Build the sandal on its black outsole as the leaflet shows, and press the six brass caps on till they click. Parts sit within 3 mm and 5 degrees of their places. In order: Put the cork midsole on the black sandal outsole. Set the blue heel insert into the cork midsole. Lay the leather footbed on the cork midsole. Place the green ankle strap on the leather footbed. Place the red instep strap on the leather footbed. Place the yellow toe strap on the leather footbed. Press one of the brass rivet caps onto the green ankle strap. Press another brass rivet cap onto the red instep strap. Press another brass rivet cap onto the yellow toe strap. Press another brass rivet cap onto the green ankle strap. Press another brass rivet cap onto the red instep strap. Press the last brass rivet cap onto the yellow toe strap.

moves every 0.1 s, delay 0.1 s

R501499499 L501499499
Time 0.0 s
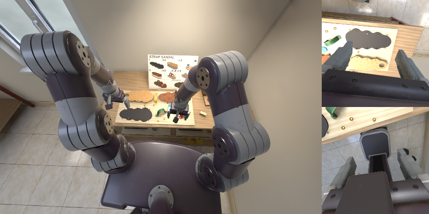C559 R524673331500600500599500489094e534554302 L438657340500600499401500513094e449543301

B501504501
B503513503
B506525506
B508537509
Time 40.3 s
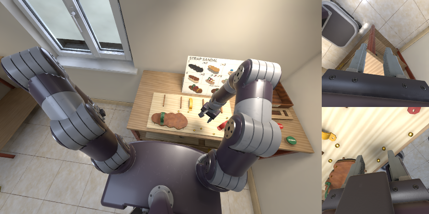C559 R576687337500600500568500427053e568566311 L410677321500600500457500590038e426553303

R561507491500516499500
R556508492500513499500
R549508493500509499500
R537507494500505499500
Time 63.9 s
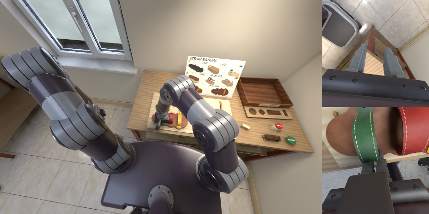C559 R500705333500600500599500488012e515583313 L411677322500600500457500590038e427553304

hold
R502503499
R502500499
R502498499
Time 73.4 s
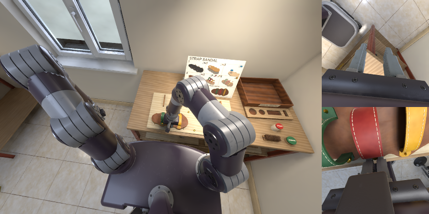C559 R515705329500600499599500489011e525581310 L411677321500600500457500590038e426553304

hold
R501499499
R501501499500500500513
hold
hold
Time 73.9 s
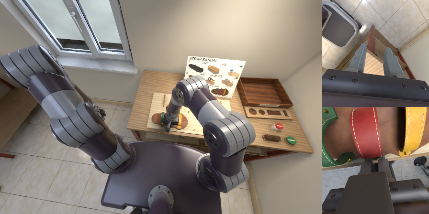C559 R515705330500600499599500489025e525582311 L411677321500600500457500590038e426553304

hold
R500500499
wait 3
R504488494
R510477488e503489496 Le504502495
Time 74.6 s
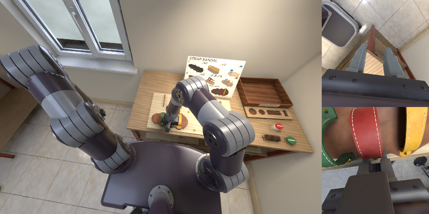C559 R515705330500600499599500489024e525582311 L411677321500600500457500590038e426553304

R526479481
R542485477
R552492481
R557498485
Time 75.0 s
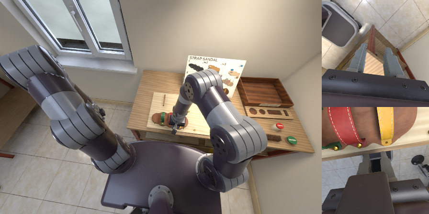C559 R526696323499600500599501489024e533571307 L411676321500600500457500590038e427552303

R559501489
R559502491
R560504492
R559505494
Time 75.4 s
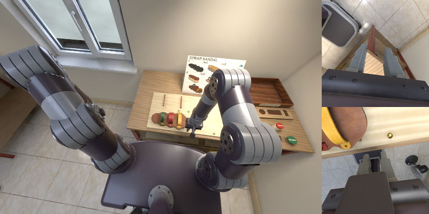C559 R551696319500600500599500489024e551570308 L411676321500600500457500590038e426552303

R558505497500501500500
R558503499
R554503499
R546503499
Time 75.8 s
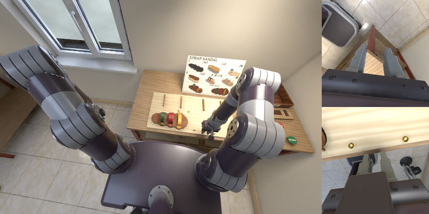C559 R576699317500600500599500488024e574573310 L410676321500600500457500590038e426552303

R535502500
R525502500
R514500500
hold
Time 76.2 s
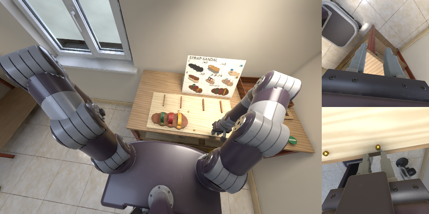C559 R592701316500600499599500488024e587575308 L410676321500600500457500590038e426552303

hold
hold
hold
hold
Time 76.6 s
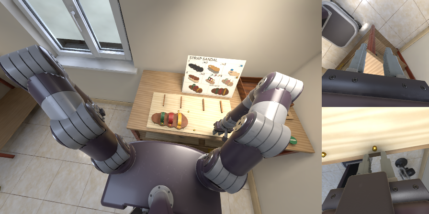C559 R593701316500600499599500488024e587575308 L410676321500600500457500590038e426552303

R500507499
R500514499
R500516499
R500514499
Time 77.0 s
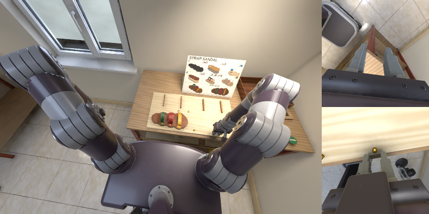C559 R593704316500600499599500488024e588578308 L410676321500600500457500590038e426552303

R500510499
R500506499
R500503499
hold
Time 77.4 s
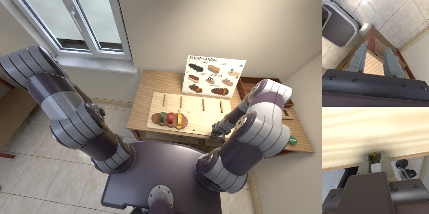C559 R593709316500600499599500488024e588583308 L410676321500600500457500590038e426552303

hold
hold
R500499499500500500476
hold
hold
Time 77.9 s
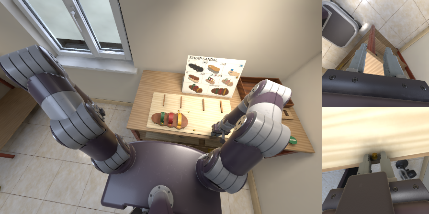C559 R593710316500600499599500488011e587584308 L410676321500600500457500590038e426552303

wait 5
R499499499
hold
hold
R491492499
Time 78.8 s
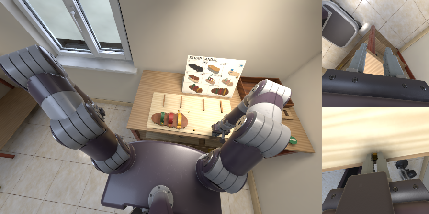C559 R593709316500600499599500488011e587583308 L410676321500600500457500590038e426552303

R480485501
R466485502
R453489502
R447492502500500500500e455493502 Le500500501
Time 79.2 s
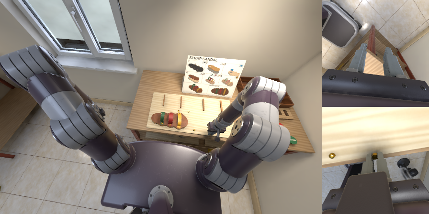C559 R582704318501600499599499488011e579579307 L410676321500600500457500590038e426552303

R445494501e455494503
R444495501
R445496503
R445497503
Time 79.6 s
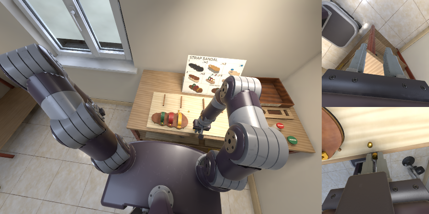C559 R558700320501600499599499488011e559575306 L411675321500600500457500590038e427552303

R446498505500499501500
R453499507
R461500510
R475501511
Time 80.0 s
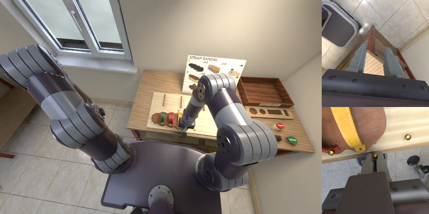C559 R536700322501600499599499489011e541574308 L411675321500600500457500590038e427552303

R487503512500500501500
R495502507
R499500502
hold
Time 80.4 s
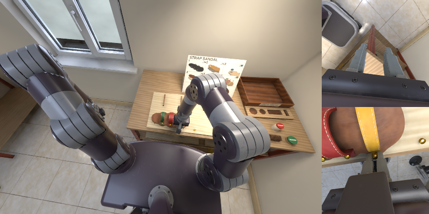C559 R530701326500600499599499489011e536576309 L411675321500600500457500590038e427552303

hold
R501501499
R501502499
R501502499
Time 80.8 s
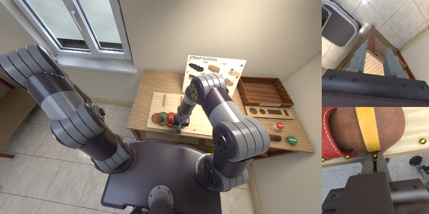C559 R530701326500600499599499489011e536577309 L411675321500600500457500590038e427552303

R501502499
R501502499
R501502499
R501502499
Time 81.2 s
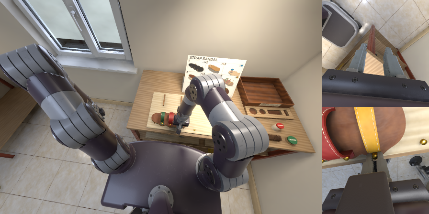C559 R530702326501600499599499489011e536578310 L411675321500600500457500590038e427552303

R500502499
hold
hold
R500502499
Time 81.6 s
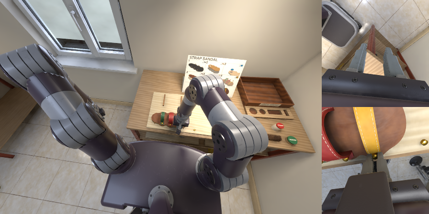C559 R530703326501600499599499489011e535578310 L411675321500600500457500590038e426552303

R500504499
R500506499
R500507499
hold
